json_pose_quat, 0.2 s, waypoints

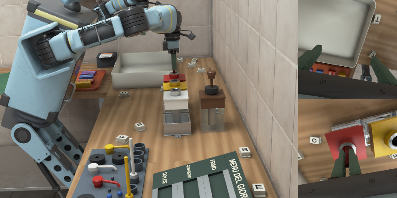R 523 -5 199, 1 0 -100, -1 -100 0, 9. L 382 404 291, 0 0 -100, -2 -100 0, 110. Base. Camera 481 -1792 684, -4 94 -33, 100 2 -6
{"right": {"position": [0.523, -0.005, 0.199], "rotation": [0.001, 1.000, -0.006, 0.005], "gripper": 0.009}, "left": {"position": [0.382, 0.404, 0.291], "rotation": [0.001, 1.000, -0.008, -0.001], "gripper": 0.110}, "base": [0.000, 0.000, 0.000]}

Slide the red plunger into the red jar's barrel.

{"right": {"position": [0.524, -0.005, 0.198], "rotation": [0.002, 1.000, -0.005, 0.007], "gripper": 0.028}, "left": {"position": [0.383, 0.404, 0.291], "rotation": [0.003, 1.000, -0.009, 0.005]}}
